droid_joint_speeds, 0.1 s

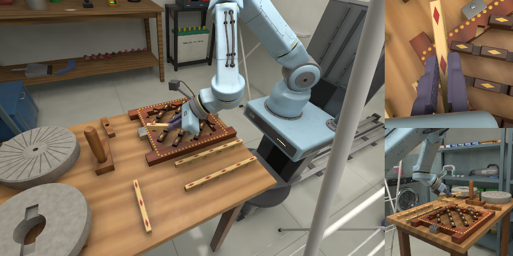R joints 33 48 61 124 -140 78 -77, 600 12 107, 70 -32 -64, -41 -91 1, 11. Torso joints 465. Base. Camera 755 413 492, -36 -63 -68, -89 45 6

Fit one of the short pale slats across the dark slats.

[-0.10, -0.05, -0.13, -0.07, 0.27, 0.36, 0.27, 1.00, -0.012, 0.000, 0.000, 0.00]
